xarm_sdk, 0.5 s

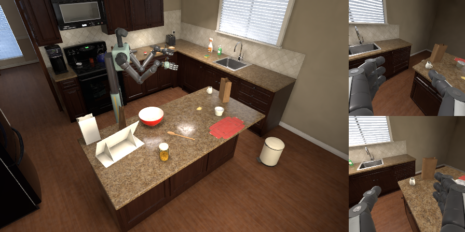R 717 -222 1345, 96 17 -22, 18 -98 0, 113, tips 0 -66 145, 23 65 147, 0 65 147, -23 65 147. L 717 217 1351, 96 -17 -21, -17 -98 1, 92, tips 0 56 145, 23 -54 147, 0 -54 147, -23 -54 147. Base. Camera 507 -2586 2303, 7 81 -59, 100 -8 0
right.set_servo_cartesian([717.4, -222.4, 1345.1, 178.8, -77.3, 11.5])
right.set_gripper_position(758)
right.move_thumb(0.0, -65.6, 145.0)
right.move_index(23.0, 64.6, 146.7)
right.move_middle(0.0, 64.6, 146.7)
right.move_ring(-23.0, 64.6, 146.7)
left.set_servo_cartesian([716.6, 216.8, 1351.2, 178.4, -77.9, -8.4])
left.set_gripper_position(620)
left.move_thumb(0.0, 55.8, 144.9)
left.move_index(23.0, -53.9, 146.7)
left.move_middle(0.0, -53.9, 146.7)
left.move_ring(-23.0, -54.0, 146.7)
base.move(0.0, 0.0, 0.0)

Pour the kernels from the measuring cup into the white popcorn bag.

right.set_servo_cartesian([717.5, -221.3, 1345.2, 178.3, -77.3, 11.9])
right.set_gripper_position(762)
right.move_thumb(0.0, -66.6, 144.9)
right.move_index(23.0, 64.5, 146.3)
right.move_middle(0.0, 64.5, 146.3)
right.move_ring(-23.0, 64.5, 146.3)
left.set_servo_cartesian([716.8, 217.8, 1350.9, 177.9, -77.9, -7.9])
left.set_gripper_position(623)
left.move_thumb(0.0, 56.4, 145.5)
left.move_index(23.0, -54.1, 146.7)
left.move_middle(0.0, -54.1, 146.7)
left.move_ring(-23.0, -54.1, 146.7)
base.move(81.8, 69.9, 14.8)
